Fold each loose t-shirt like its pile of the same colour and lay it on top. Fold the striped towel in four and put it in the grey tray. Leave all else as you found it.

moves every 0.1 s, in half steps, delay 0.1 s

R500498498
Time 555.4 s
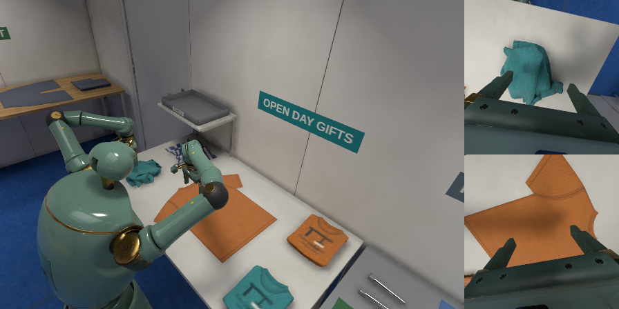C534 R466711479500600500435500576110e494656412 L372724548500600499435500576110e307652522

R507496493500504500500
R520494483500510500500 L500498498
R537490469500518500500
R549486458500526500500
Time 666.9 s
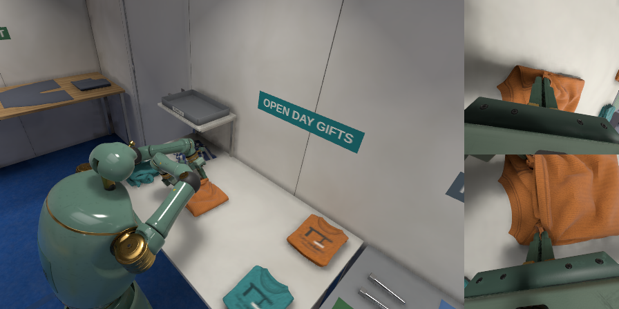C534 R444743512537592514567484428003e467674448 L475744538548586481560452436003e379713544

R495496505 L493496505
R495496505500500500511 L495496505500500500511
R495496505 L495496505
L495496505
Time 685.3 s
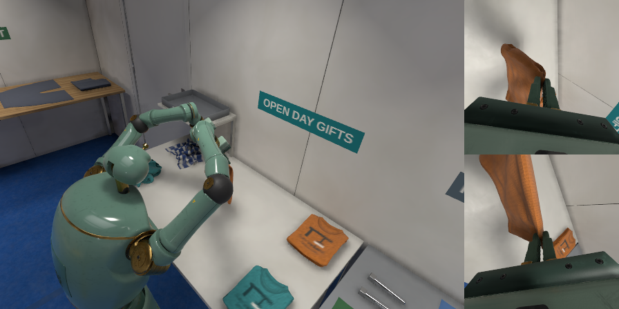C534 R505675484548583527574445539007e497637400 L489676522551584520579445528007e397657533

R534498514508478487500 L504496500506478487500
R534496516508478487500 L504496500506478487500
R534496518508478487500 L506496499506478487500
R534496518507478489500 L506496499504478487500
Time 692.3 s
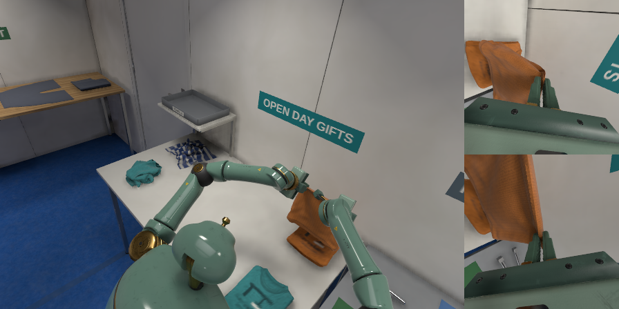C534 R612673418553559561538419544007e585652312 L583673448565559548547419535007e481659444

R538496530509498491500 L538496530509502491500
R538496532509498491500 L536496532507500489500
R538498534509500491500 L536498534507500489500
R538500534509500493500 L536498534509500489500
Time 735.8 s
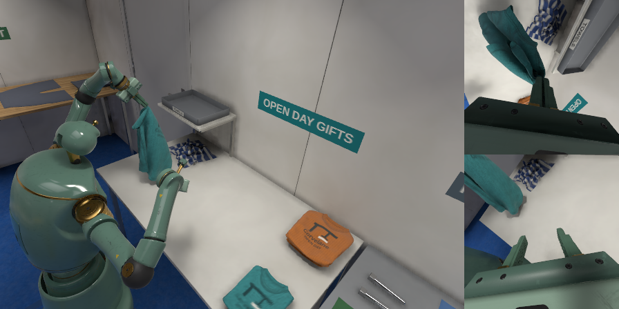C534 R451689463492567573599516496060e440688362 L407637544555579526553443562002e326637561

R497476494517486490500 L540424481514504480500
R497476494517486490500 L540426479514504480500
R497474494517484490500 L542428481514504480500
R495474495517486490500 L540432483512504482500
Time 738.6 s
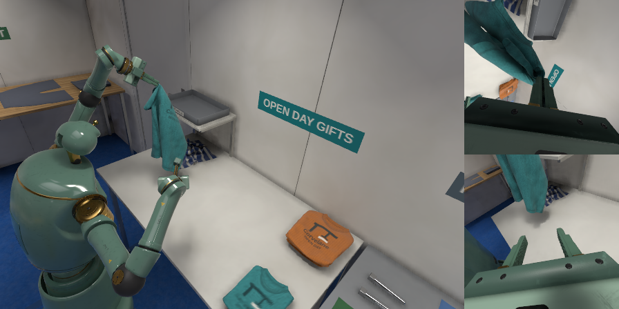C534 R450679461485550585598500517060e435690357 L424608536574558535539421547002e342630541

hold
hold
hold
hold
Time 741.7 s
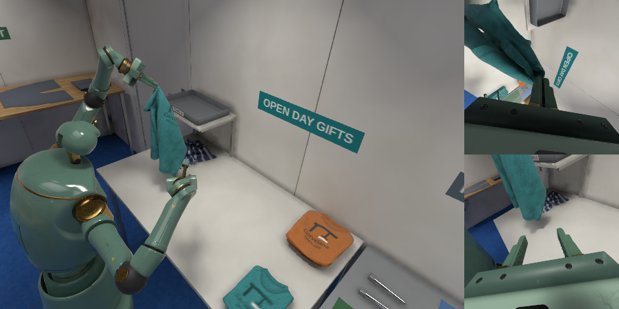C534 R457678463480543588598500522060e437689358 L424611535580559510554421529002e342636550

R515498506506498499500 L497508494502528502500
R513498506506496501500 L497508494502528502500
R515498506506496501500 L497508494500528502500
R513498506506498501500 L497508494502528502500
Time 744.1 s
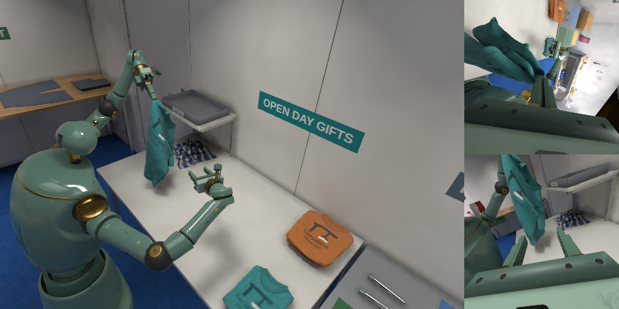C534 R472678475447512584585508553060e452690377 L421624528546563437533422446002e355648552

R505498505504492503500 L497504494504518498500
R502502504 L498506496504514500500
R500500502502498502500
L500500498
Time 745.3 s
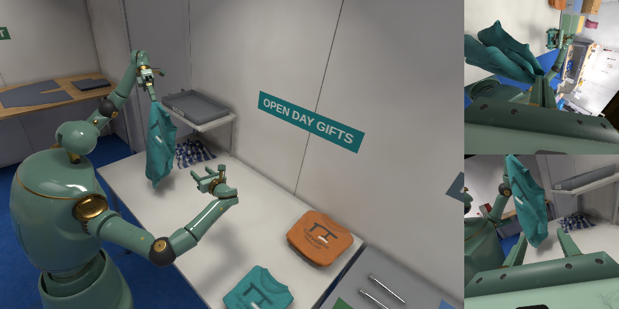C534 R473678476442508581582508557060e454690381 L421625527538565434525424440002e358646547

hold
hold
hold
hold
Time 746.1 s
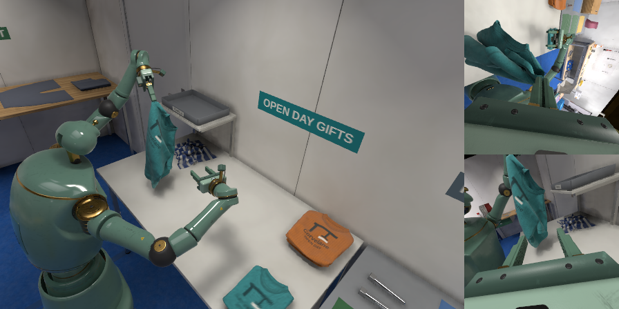C534 R473678476442508581582508557060e454690381 L421625527538565434525424440002e358646547

hold
hold
hold
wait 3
R494500513500496498503
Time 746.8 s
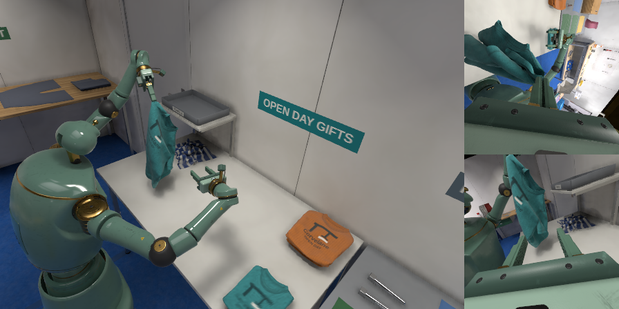C534 R473678476442508581582508557060e454690381 L421625527538565434525424440002e358646547

R485502528500490498497
R479504545500486498500
R475504558502482498500
R470506566501478496500
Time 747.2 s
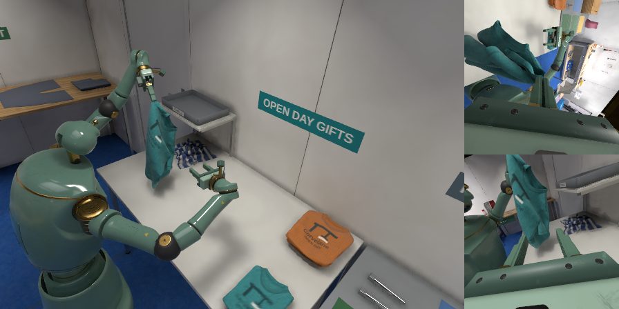C534 R470679483436509576577507564057e457690387 L421625527538565434525424440002e358646547

R466506571501478496496
R466506571501478496500
R466506571501476496500e513492587 L498498498
R467508573501476496500e507488592
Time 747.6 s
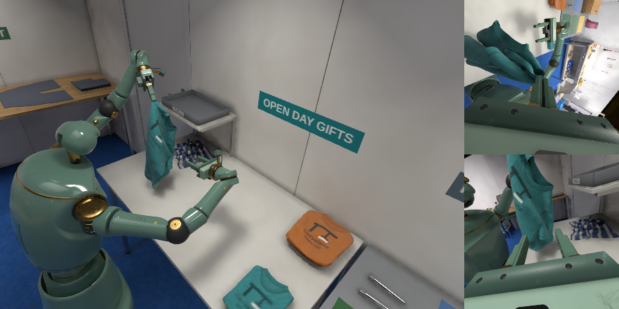C534 R463680498424511564565504576053e462690403 L421625527538565434525424440002e358646547

R467506573502478498496
R468506570502478498500
R468506570501478496500
R470506568501478496500
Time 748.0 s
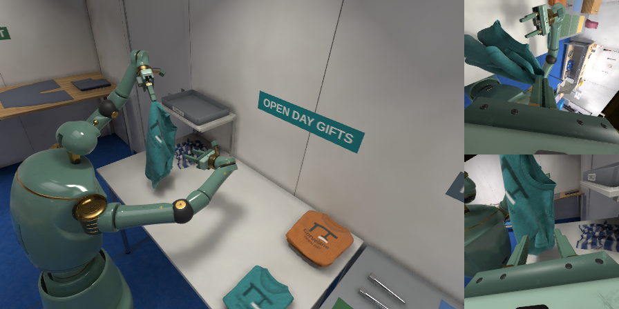C534 R457682513414512550550502586049e463689425 L421625527538565434525424440002e358646547

R471504562501480496497
R478504547500486498500
R484502534500490498500
R492500517
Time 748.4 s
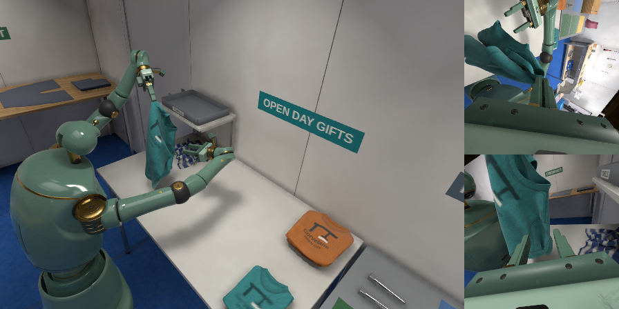C534 R452684525409514538539501592046e457686447 L421625527538565434525424440002e358646547

R495498507
R498500498500500500500
R500500498
hold
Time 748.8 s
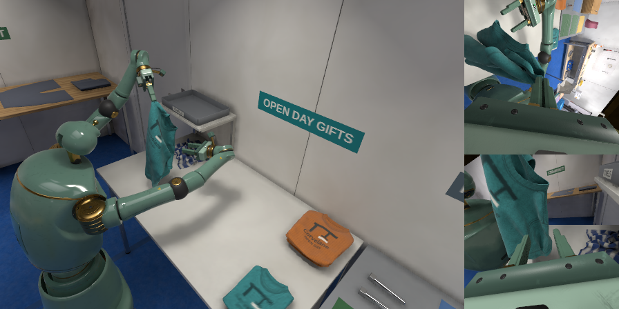C534 R451684527408514537537500593046e454685452 L421625527538565434525424440002e358646547

hold
hold
hold
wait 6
R488500503
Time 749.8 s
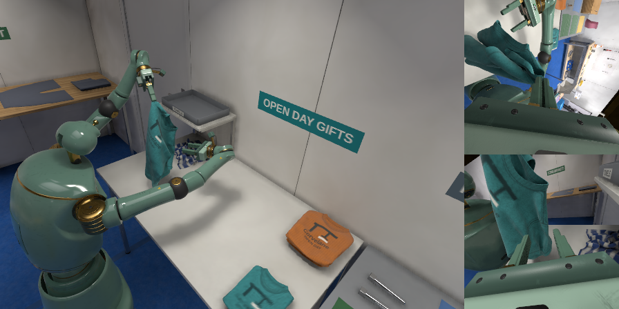C534 R451684527408514537537500593046e454685452 L421625527538565434525424440002e358646547

R477502509
R465502514
R456504518
R448506520
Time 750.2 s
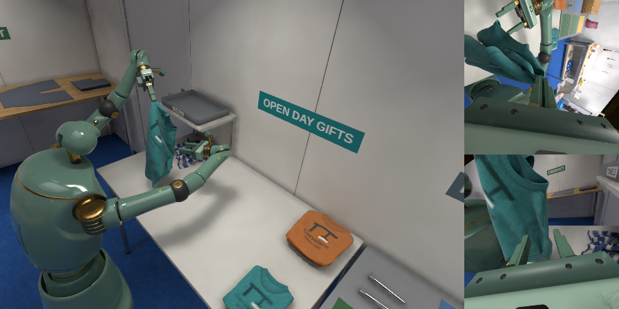C534 R446684530408514537537500593046e455687450 L421625527538565434525424440002e358646547

R448506520502500500500
R448504522
R450506522
R460504517e500502500
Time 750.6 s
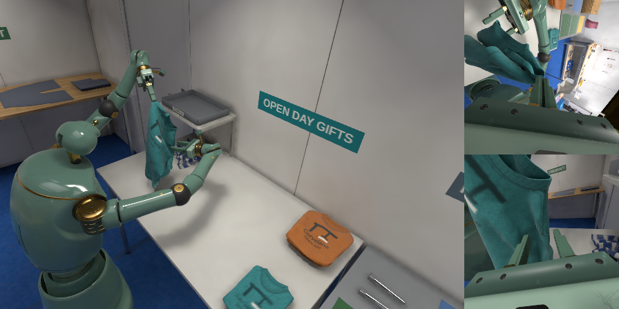C534 R435686534408514536537500593046e457690448 L421625527538565434525424440002e358646547

R471502510
R484500504
hold
hold
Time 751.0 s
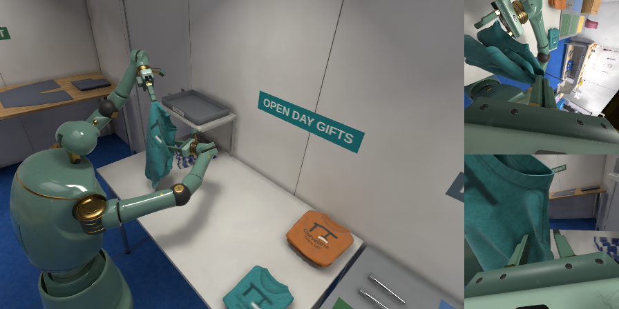C534 R430687537408514537537500593046e456690448 L421625527538565434525424440002e358646547

hold
R500500498500500500460
R500500498500500500460
R500498498500500500460
R498498500500500500493
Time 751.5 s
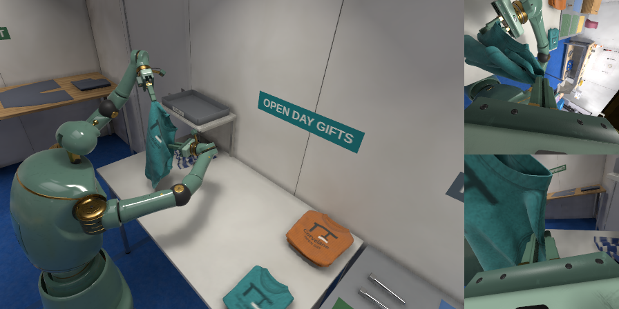C534 R430687536408514537537500593003e457690448 L421625527538565434525424440002e358646547

R498498500500500500495
hold
hold
hold
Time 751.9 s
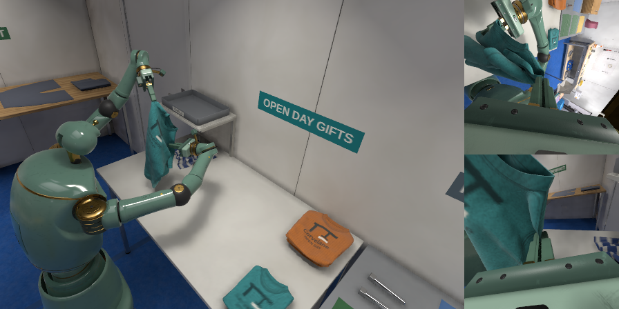C534 R430687537408514537537500593003e456690448 L421625527538565434525424440002e358646547

hold
hold
hold
hold
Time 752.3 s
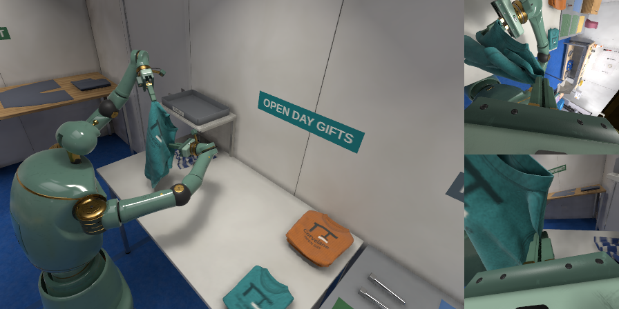C534 R430687537408514537537500593003e456690448 L421625527538565434525424440002e358646547

hold
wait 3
R507496489500502496500 L496500502501498496500
R513492478501506494500 L495500505503496492500
R522488465501512490500 L495500509507494489500
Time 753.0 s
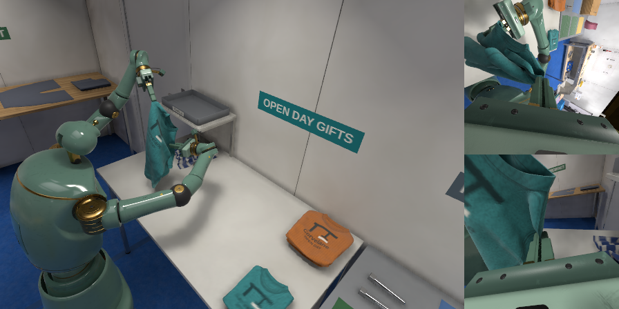C534 R431686535409515538538499592003e457690447 L421626528540564435525424440002e358647548

R529486458503514488500 L493502511508490487500
R532480452503516488500 L491502511510488487500
R533480454500516486500 L494504513510488485500
R533476454500518486500 L494502513510490485500
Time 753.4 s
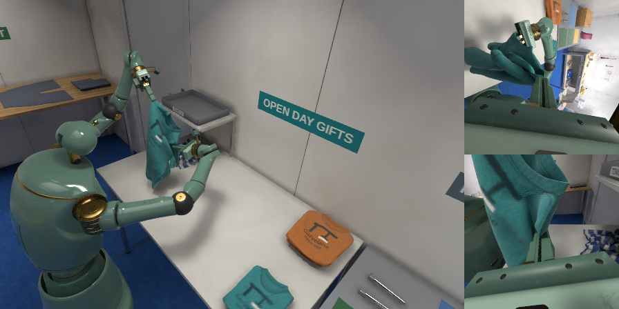C534 R437683527415522548548495588003e461688434 L420626530551564443522426437002e358653554

R531474456502518486500 L494502513512490484500
R529474458502518486500 L495502511512488484500
R527472460502518486500e501474441 L495504511512488486500
R525470461500518484500 L495502511513488488500
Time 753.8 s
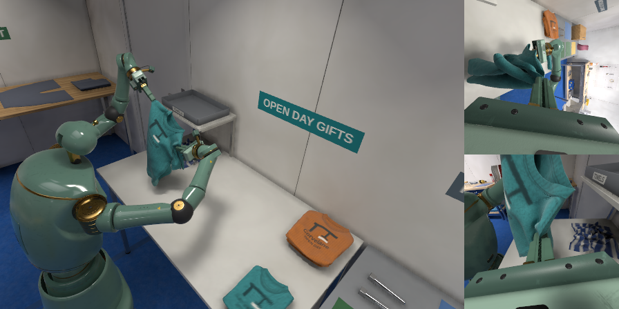C534 R444678517425530559558488580003e463684421 L419627533563562453519429432002e358659559

R526468463500520482500 L496502513515488490500e486506518
R524464463500520482500 L495502511517488490500e480502521
R524462465500520482500 L495504511517486492500e484504516
R524462467498520482500 L497504512517486492500
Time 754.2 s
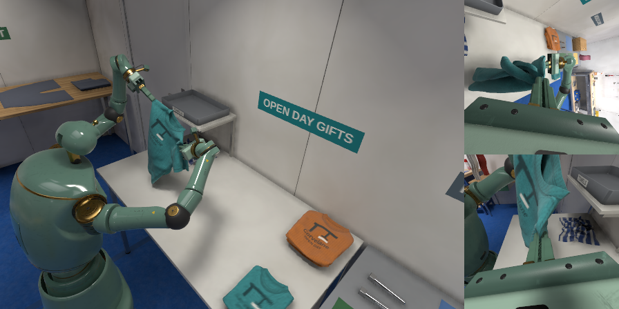C534 R449671510439539569568480571003e461678409 L418628535571561466520436426002e355661562

R524460467498520482500 L497502512517488492500
R520458469500522482500 L497502510517488490500
R517456474500522482500 L497502510517486490500
R515456478500520482500 L499502508517486492500
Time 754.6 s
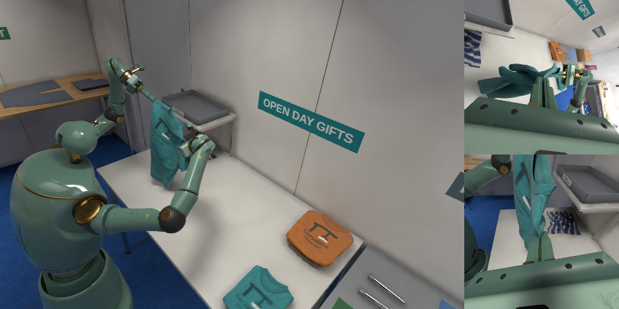C534 R455663503456546577575471560003e459673401 L418629538578560481524444420002e354663564

R512456480500520482500 L499502508517488492500
R510456483496520482500 L501504506518488496500
R506458487492522485500 L501504506518486500500
R505458489490522485500 L499502504520486500500
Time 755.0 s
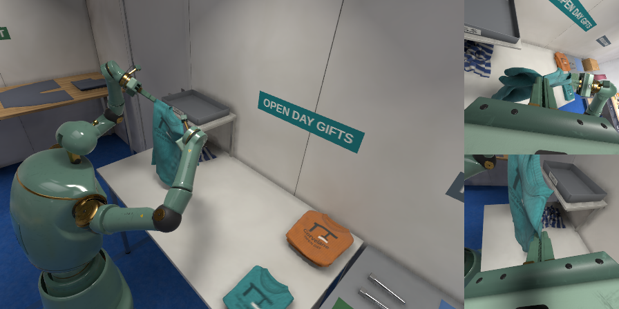C534 R457654499474553581578462549003e456667397 L419630540581558497529454416002e354664565

R504458487490520485500e490478501 L499502504520488500500e482482504
R504458487490520485500e480456502 L499504504520486502500
R505458489490520485500 L499502504520486502500
R505454489490522483500 L500502504520488502500e488480497
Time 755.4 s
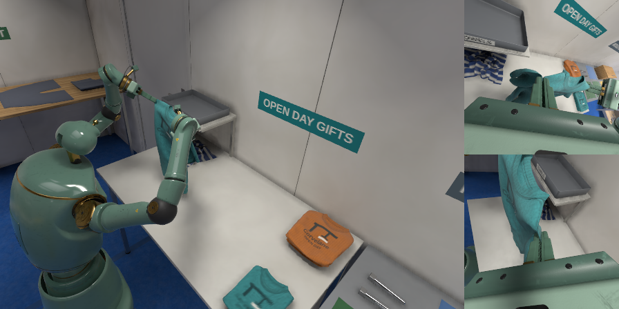C534 R459645497493560579581457540003e453659397 L419632541581558514538467414002e351660565

R503456490490520483500 L500502502520488502500
R501458492490520485500e484466520 L500502502518488500500
R501462492492518487500e489474524 L500500500516488500500
R503468496495514491500e490478519 L502502500514490500500
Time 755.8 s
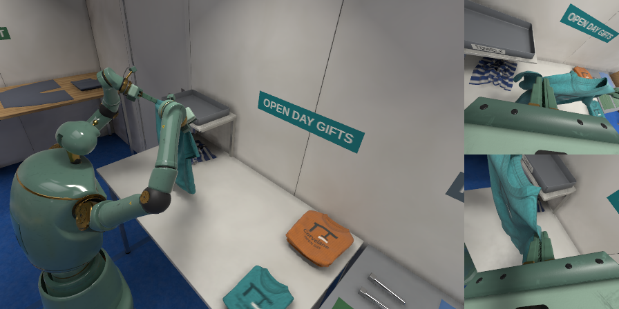C534 R459636495511566574581450532003e448650400 L419632542579555529546479414002e349656565

R501476496495510493500e490482513 L502502500510494501500
R498486496497506494500e495490509 L500500498506498501500
Re498498502
hold
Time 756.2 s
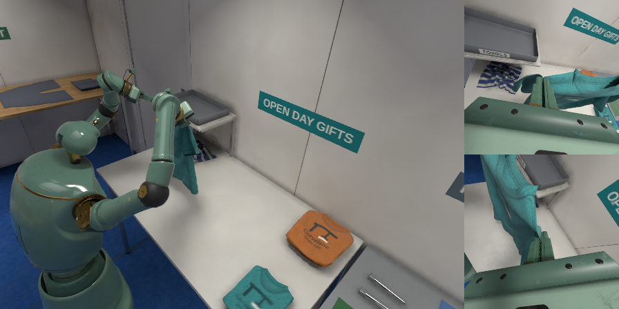C534 R460632494519567571580447528003e447646403 L419633542577553535549486414002e349655563

hold
hold
hold
R498498500
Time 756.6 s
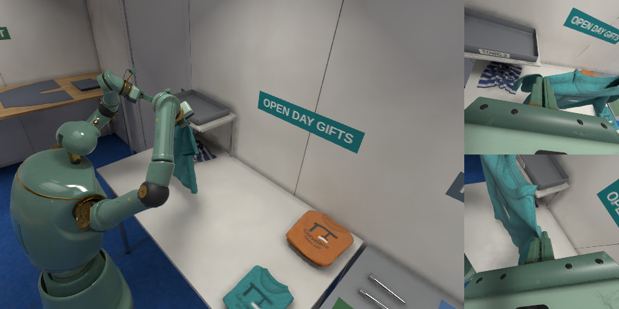C534 R460632494519567572580447528003e447646403 L420633542577553535549486414002e349655563

R498500502 L498498500
hold
hold
hold
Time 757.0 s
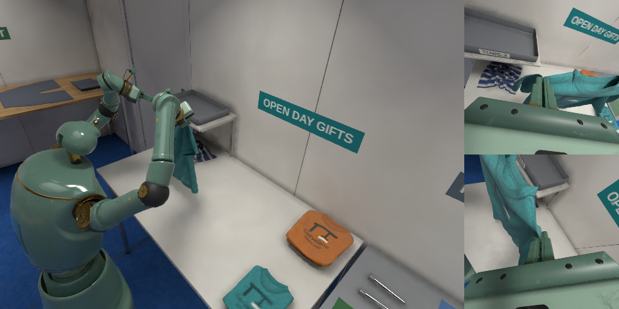C534 R460632495519567572580447528003e447646403 L419632542577553535549486414002e349655563

hold
hold
hold
hold
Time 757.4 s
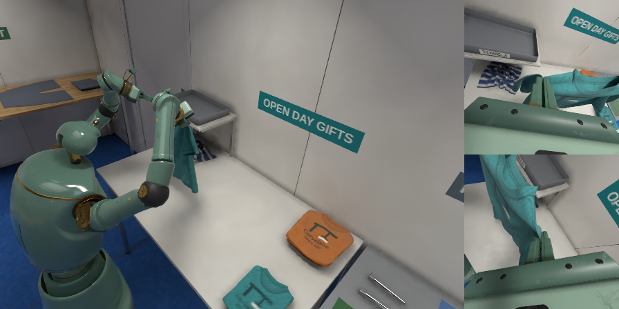C534 R460632495519567572580447528003e447646403 L419632542577553535549486414002e349655563

hold
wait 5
B500499500
B501494500
R500498498 B502486500
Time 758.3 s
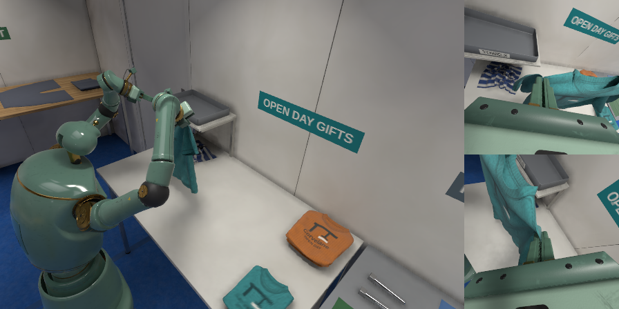C534 R460632495519567572580447528003e447646403 L419632542577553535549486414002e349655563

L503500496500498500500 B503477500
B504468500
B505460500
B506453500
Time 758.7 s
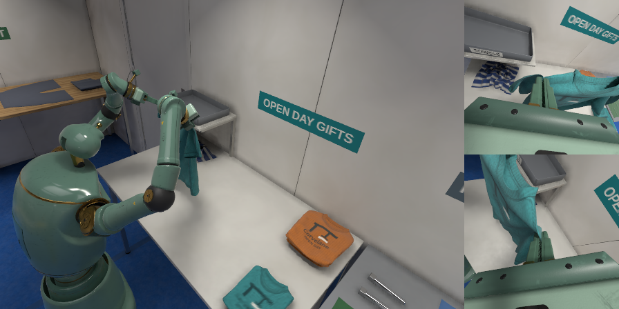C534 R467632488519567571580447528003e454646397 L426633536577553536550485415002e356655557

L500498496 B506446501
B507441501
B508437500
B508434500
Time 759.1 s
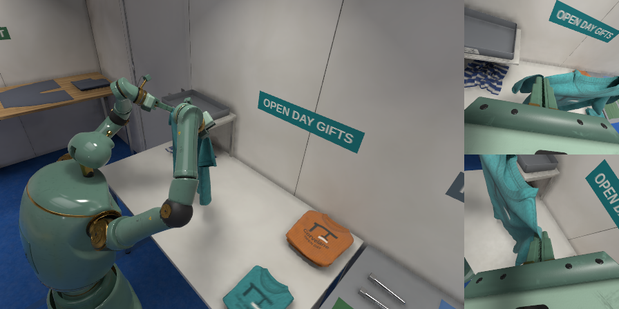C534 R483632473519567572580447528003e470646382 L443632520577553536550485415002e372655542

B508433500
B508433500
B508434500
B508436501
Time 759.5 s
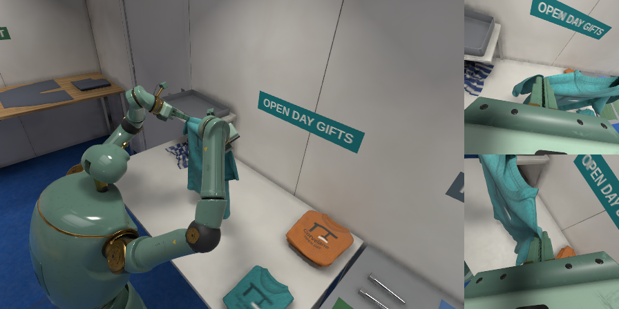C534 R504632453519567572580447528003e491646362 L464633500577553536550486415002e393655522

B507441500
B507446500
B506452500
B505459500
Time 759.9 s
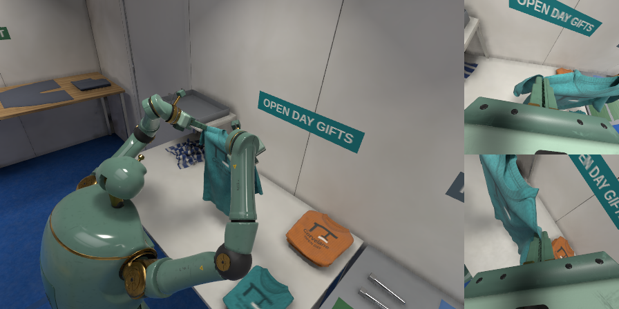C534 R523632436519567572580447528003e510646345 L483632483576553536550486415002e412655505

B504467500
B503475500
B502484500
hold
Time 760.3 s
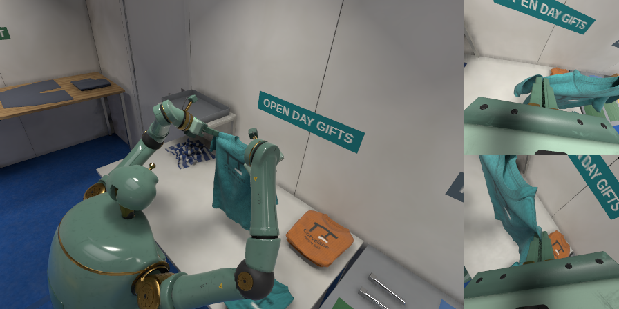C534 R534632426519567572580447528003e521646335 L494633473576553536550486415002e423655494

hold
hold
hold
hold
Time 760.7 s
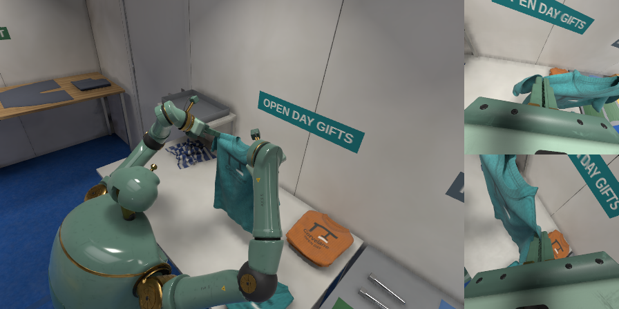C534 R535632425519567572580447528003e522646333 L495632472577553536550485415002e424655493

hold
hold
L498498500
hold
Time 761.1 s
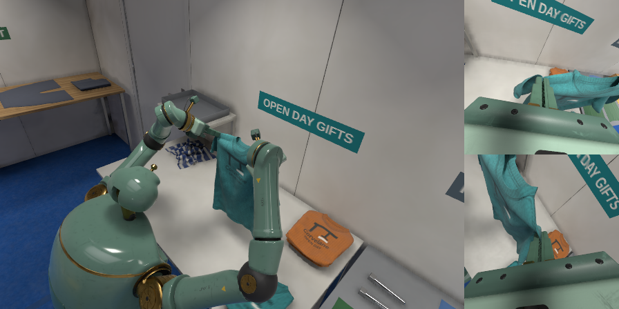C534 R535632425519567572580447528003e522646333 L495633472577553536550485415002e425655493

hold
hold
hold
hold
